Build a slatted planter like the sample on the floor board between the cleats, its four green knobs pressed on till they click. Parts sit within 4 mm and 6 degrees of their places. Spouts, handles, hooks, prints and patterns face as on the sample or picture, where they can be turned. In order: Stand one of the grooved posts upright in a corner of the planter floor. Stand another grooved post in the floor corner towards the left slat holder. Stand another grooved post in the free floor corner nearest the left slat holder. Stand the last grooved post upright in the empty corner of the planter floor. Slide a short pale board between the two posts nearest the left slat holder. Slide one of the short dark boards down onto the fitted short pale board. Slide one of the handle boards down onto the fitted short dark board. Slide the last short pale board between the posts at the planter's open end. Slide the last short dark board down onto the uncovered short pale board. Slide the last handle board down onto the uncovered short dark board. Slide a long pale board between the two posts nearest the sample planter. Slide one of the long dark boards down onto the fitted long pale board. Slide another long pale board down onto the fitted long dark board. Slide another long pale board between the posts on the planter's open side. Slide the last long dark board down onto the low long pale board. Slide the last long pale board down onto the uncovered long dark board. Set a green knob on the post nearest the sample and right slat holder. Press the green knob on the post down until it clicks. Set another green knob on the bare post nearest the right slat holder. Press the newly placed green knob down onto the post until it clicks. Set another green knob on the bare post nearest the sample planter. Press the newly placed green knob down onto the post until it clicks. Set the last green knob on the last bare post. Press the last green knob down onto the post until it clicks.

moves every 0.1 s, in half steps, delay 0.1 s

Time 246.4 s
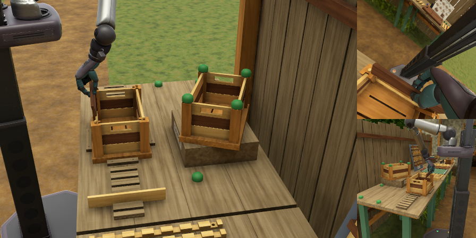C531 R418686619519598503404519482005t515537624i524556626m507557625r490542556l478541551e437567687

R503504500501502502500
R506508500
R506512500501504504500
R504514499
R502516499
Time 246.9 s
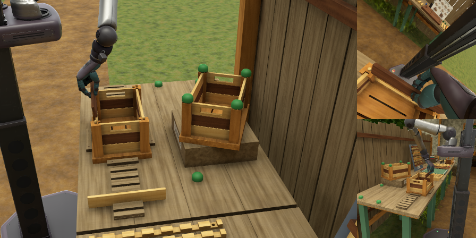C531 R420688620517598503403518484005t515537624i524556626m507557625r490542556l478541551e437569687

R496516498
R492516497
R492516497498500501500
R495516497500500506500
R504516499498500515500
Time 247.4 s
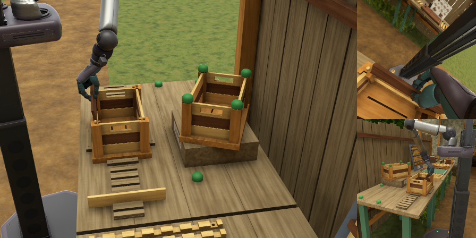C531 R419692619516599503403516484005t515537624i524556626m507557625r490542556l478541551e439573686

R511516501497500527500
R514512501494500529500
R510508499494500527500
R504504499
hold
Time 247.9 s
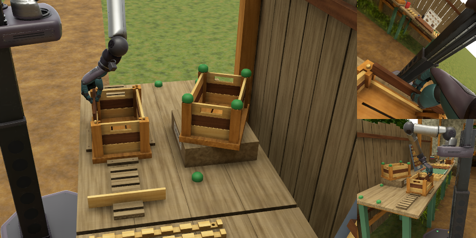C531 R420694620499600500401499484005t515537624i524556626m507557625r490542556l478541551e438582690

hold
hold
R499508498
R499518498
R499538498
R499556498
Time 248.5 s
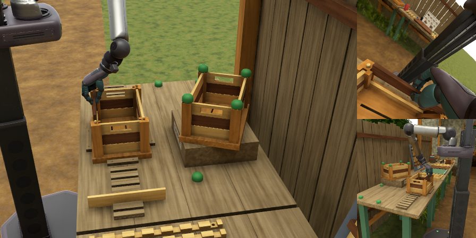C531 R420697620498600500401498484005t515537624i524556626m507557625r490542556l478541551e439584689

R499570498498500501500
R499576498e506568489
R499574498e505566488
R499566498e504556489
R499548498e502542490
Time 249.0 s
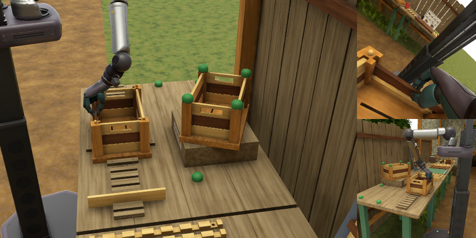C531 R420712620497600499401497484005t515537624i524556626m507557625r490542556l478541551e440596687

R497532497t502514495i498492497m499493497
R499516498t501505499i499497499m500498499
Rt500499500i500501500m500501500
Rt500497500i500503500m500503500
R499500498t500496500i500504500m500504500
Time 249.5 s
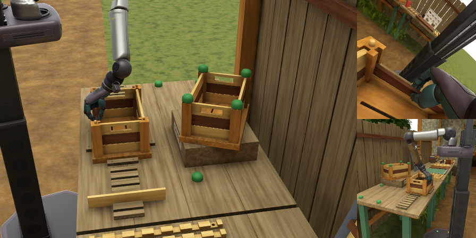C531 R420716619498600499401498484009t515534624i524558626m507558625r490542556l478541551e440600686

hold
R499500498500502500500t500499500i500504500r500499502l500499501
Ri500502500r500500504l500499503
Rr500499503
Rr500499506l501499505
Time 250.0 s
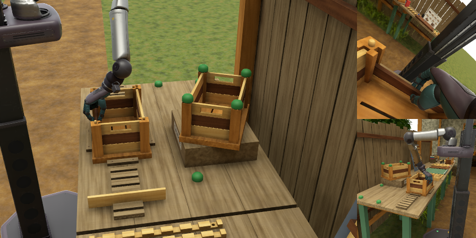C531 R420716619498600499401498485015t515532624i524562626m507561625r490542559l478540553e440600686

Rt500499500
Rr500499505
Rr500500502l500500502
Rr500500502l500500502
hold
R499494498t500497500i500503499m500504500
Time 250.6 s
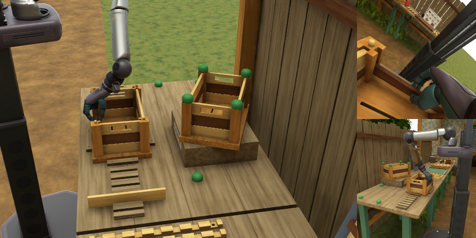C531 R420716619498600499401497485015t515531624i524562626m507561625r490540566l478539559e440600686

R499484496500498500500l501500501
R502464487500494500500i500502500
R509442474500488500500
R519422454500478500500
R527410431500468500500
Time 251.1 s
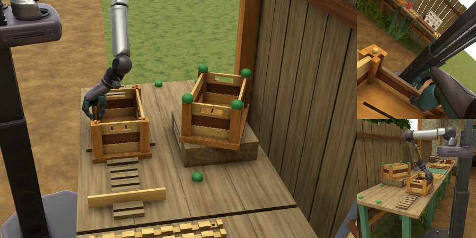C531 R422708616498600499402498479022t515529624i524565626m507565625r490540566l479539559e440594686

R534404414500460500500
R538404403500454500500
R542410397500452500500e510458481
R543420391500452500500e515466471
R546432385500452500500
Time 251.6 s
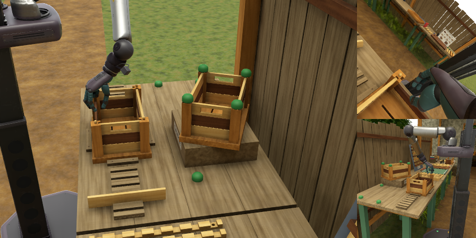C531 R430689597498600499413498450022t515529624i524565626m507565625r490540566l479539559e442584683

R548444381500450500500
R549458374499450498500
R551472370499450498500
R553486369499450498500
R551502370500450500500
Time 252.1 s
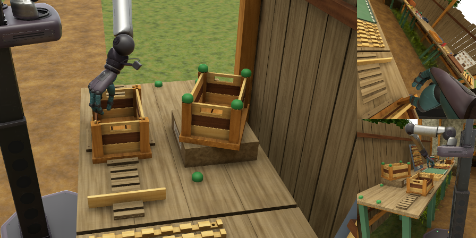C531 R440681572499600499436498423022t515529624i524565626m507565625r490540566l479539559e449580668

R549518374500450500500
R549536380499452498500
R547552387499452498500
R543568394499452498500
R539584402500450497500
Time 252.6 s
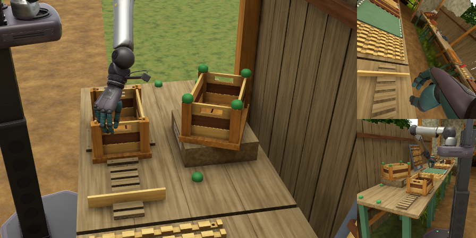C531 R450688547499600499466498406022t515529624i524565626m507565625r490540566l479539559e453581643

R537600409500450497500
R534610414500450497500
R534616417500452497500
R532614424500454497500
R529606430500458497500
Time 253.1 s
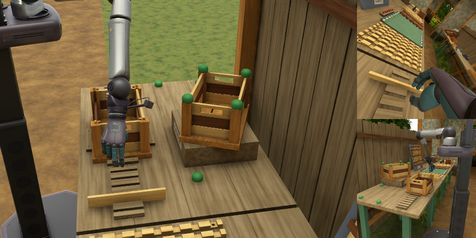C531 R458709529499600499500499400022t515529624i524565626m507565625r490540566l479539559e450592615

R524586445500464497500
R515562460500474497500
R510538478500484497500
hold
R502508499
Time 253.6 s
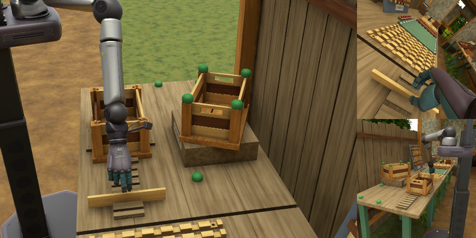C531 R461722520500600499518499402022t515529624i524565626m507565625r490540566l479539559e443601601

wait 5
R497498503
hold
R498498504
hold
hold
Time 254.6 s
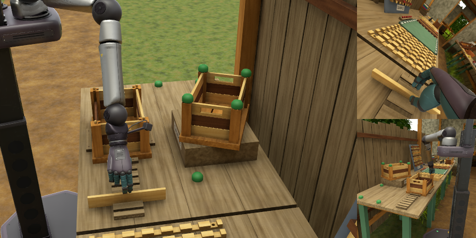C531 R462722521500600499518499402022t515529624i524565626m507565625r490540566l479539559e443601600

hold
R497508500
R496520498
R496536498
R494544500t500506500i500494500m500495500
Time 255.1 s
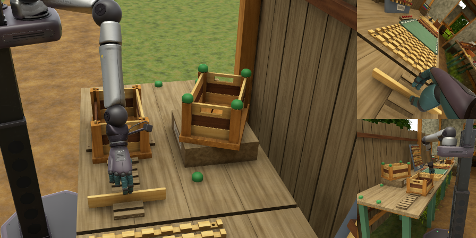C531 R462725520500600499518499402022t515529624i524565626m507565625r490540566l479539559e442604600

R497540500
R497530503i500494500m500495500
R498516501t500505500i500494500m500495500
R498506501500500500500t500504500i500494500m500495500
Rt500503500i500497500m500495500
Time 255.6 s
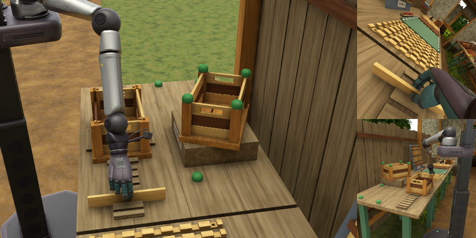C531 R462731520500600499518499402008t515535625i524557626m507558626r490540566l479539559e441611601

Rt500502500i500497499m500499500
Rt501510497i499494498m499497498r500500499l500500499
Rt502517493i498490496m499494496r500500497l500500497
Rt503522491i497488495m499491495
Rr500500497
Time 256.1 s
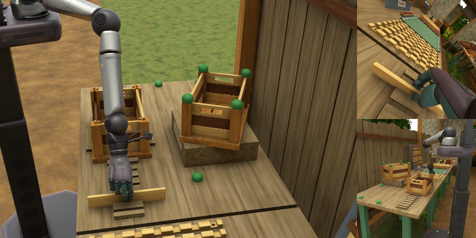C531 R461731520500600499518499402005t515536624i525556626m506556625r490540564l479540557e441611601

R498492501i497488495r500500497l501500498
R498478501l501501498
R497454505500502500500r500500497l500501498
R492428512500506500500r500500497l500500498
R489404523502514499500
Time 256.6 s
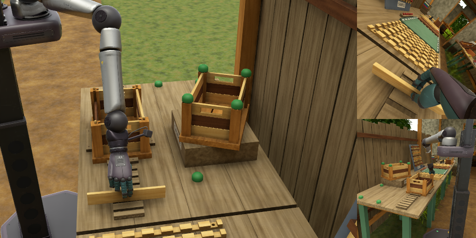C531 R461726521500600499517499401005t515536624i524555626m506556625r490540560l479540554e443605602

R482390537503522497500r500501497l500500498
R475386554505532496500
R467386569506540498500
R462388578506546498500r499501499l500501499
R460390582506548498500
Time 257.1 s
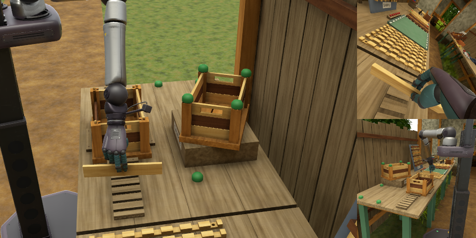C531 R457704532502600502495502400005t515536624i524555626m506556625r490541557l479541552e449584615

R457396585506550498500
R456404589507550496500r500501499l500501499
R454418596507552496500
R452430600507552496500
R450446607506552498500
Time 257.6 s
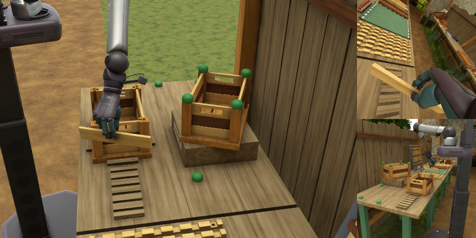C531 R449685550506600505461507408005t515536624i524555626m506556625r490542556l478542551e451571638

R447460613506552498500
R445474620506552498500
R441486624507552496500
R441496626507550496500
R439502628507550496500
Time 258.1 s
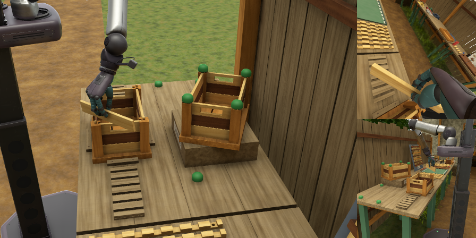C531 R438680575511599506432512428005t515536624i524555626m506556625r490542556l478542551e448567660

R440508629506550498500e470496590
R440512629506550498500e469496583
R442516628506550498500e468494576
R441518626507552496500e469488562
R442520619507550496500
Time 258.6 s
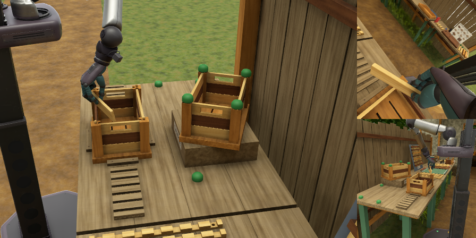C531 R427683601515599504411516457005t515536624i524555626m506556625r490542556l478542551e442566676

R447520610507544496500
R459518589506536498500
R469514565504526499500
R480508538502516499500
R490502519502508499500
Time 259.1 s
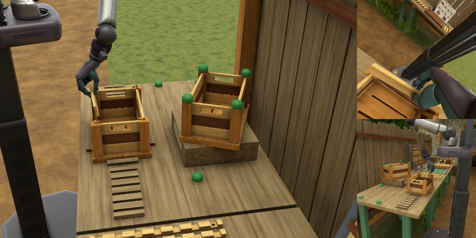C531 R419686619518598503404519480005t515536624i524555626m506556625r490542556l478542551e438563683

R495500507
hold
hold
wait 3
R500500494
hold
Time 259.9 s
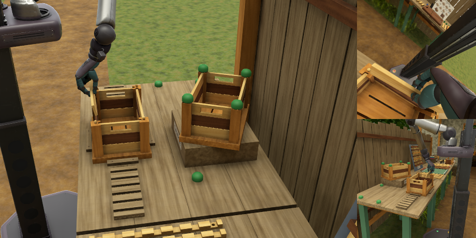C531 R418686620519598503404519482005t515536624i524555626m506556625r490542556l478542551e438563683

hold
hold
hold
R500500500501502502500
R502504499
R506508500500506503500i497487495m500492497r500501500
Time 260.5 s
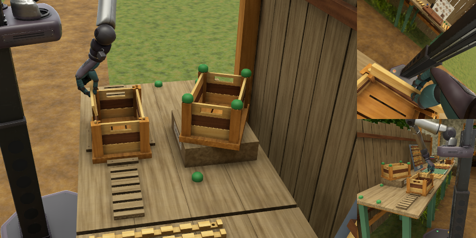C531 R419686620519598503403519482005t515536624i524555626m506556625r490542556l478542551e438563682

R506512500500506503500
R503514500500506503500
R499516498
R493516498
R493518498
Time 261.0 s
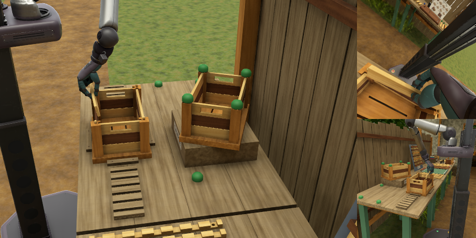C531 R419689620517599503403517486005t514536624i525555626m507557626r490543556l478542551e440567682

R492518497
R495518497498500504500
R502516499498500515500
R510514502495500528500
R513516502495500531500t505520492m498491495
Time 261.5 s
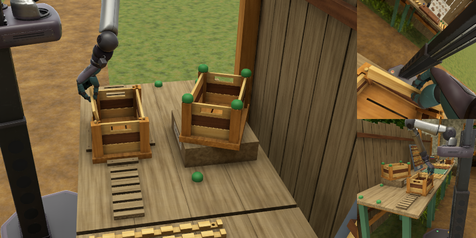C531 R418692619513599502402513486004t514537624i525555626m507557625r490543556l478542551e440572683

R514516501494500527500
R507512499496500517500
hold
hold
R499508498
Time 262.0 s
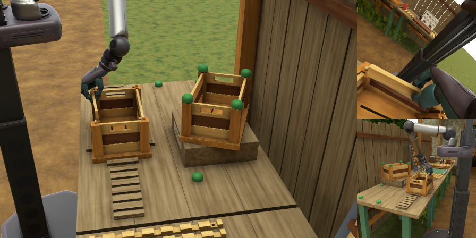C531 R420693620498600499401498486004t514536624i525554626m506557624r490543556l478542551e440578686

hold
hold
R499502498
R499498498
R499494498
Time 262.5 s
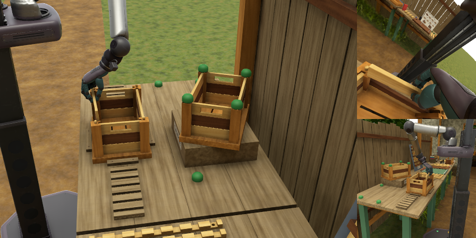C531 R420693620498600499401498486005t514536624i525554626m506557624r490543556l478542551e440578687

R499492498
R499492498
hold
hold
hold
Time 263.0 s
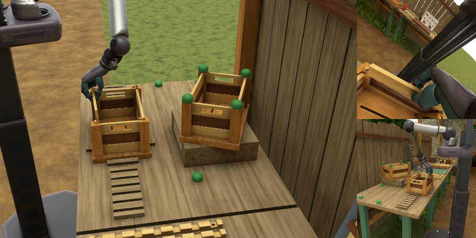C531 R420692620498600499401498486005t515536624i525554626m506557625r490543556l478542551e439577687

R497494497500502494500
R497490497502504490500
R496486498504508480500
R496486498506510476500e503458482
R493492498504508480500e504468480
R492502497502504487500i496487495m500491497
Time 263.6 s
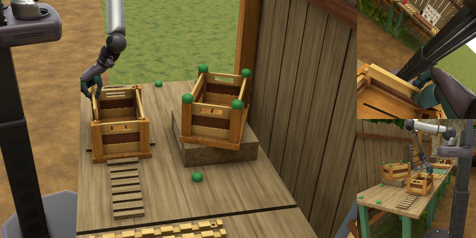C531 R420690620508600501401508490005t515536624i525554626m506557625r490543556l478542551e440571684

R492510497
R492516497
R492518497500502500500
R493520498500502503500
R500518500498500515500
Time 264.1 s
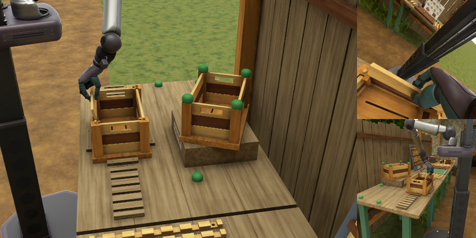C531 R419693619512599502401512491005t515536624i524555626m507557625r490543556l478542551e441572682

R507516499497500527500
R511512501495500531500
R508508501494500527500
R504504499496500517500
hold
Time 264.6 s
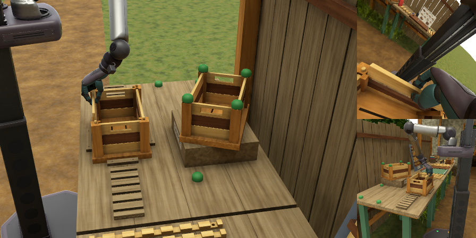C531 R420696620495600499400495491005t515536624i524554626m507557626r490543556l478542551e441582685

hold
R499500498
hold
hold
R499506498
R499512498501500502500
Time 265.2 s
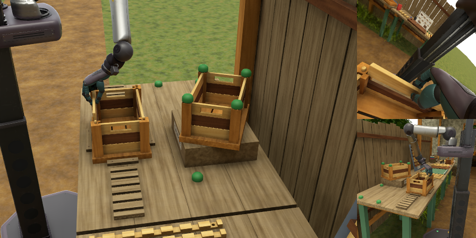C531 R420696620493600498401493492005t515536624i524554626m507557626r490543556l478542551e441583685

R500526497503500503500
R500536497504500505500
R500544497
R499542498503500503500
R499534498
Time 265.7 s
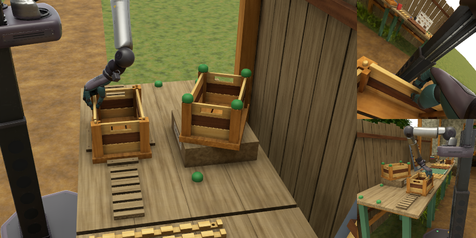C531 R420703620491600500401491491005t515536624i524554626m507557626r490543556l478542551e443589682

R499522498t504516495i497490496m499493496
R499512498t501505499i499497499m500498499
Rt500499500i500501500m500501500
Rt500497500i500503500m500503500
Rt500496500i500505500m500505500
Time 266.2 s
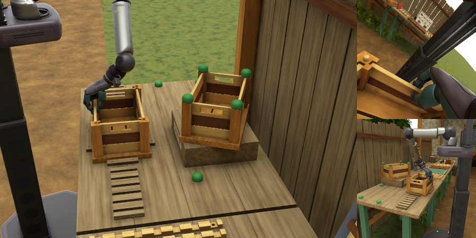C531 R420706619491600500401491491009t514534624i524556626m507558626r490543556l478542551e443591682

hold
Rt500499500i500506500r500499502l500499501
Rt501500500i500503500r500498504l500498504
Rr500497505l501497504
Rr500499506l501498505
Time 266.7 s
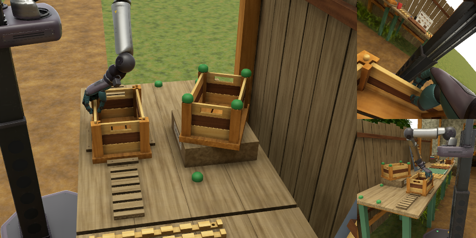C531 R420706619491600500401491491016t515531624i524562626m507562625r490541559l478540554e443591682

Rl501500503
Rr500500504l500500503
Ri499500499
Rl500500502
Rr500500502
R499496498t500489500i500512500m500511500
